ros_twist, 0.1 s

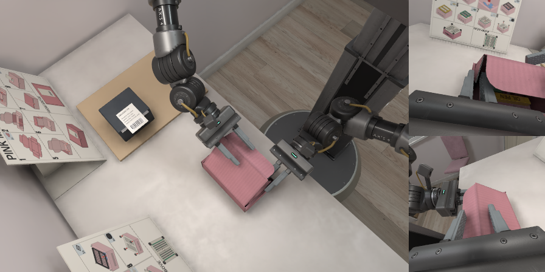R 446 -61 132, -8 86 -49, 99 3 -12, 46. L 449 33 79, 96 -1 -29, -2 -100 -1, 13. Base. Camera 658 107 864, -22 -34 -91, -74 67 -7

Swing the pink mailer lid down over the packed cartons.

right_twist: {linear: {x: 0.001, y: 0.005, z: -0.006}, angular: {x: 0.00, y: 0.00, z: 0.00}}
right_gripper: {position: 0.046}
left_twist: {linear: {x: -0.108, y: 0.003, z: 0.035}, angular: {x: 0.00, y: 0.00, z: 0.00}}
left_gripper: {position: 0.013}
cmd_vel: {linear: {x: 0.000, y: 0.000}, angular: {z: 0.00}}
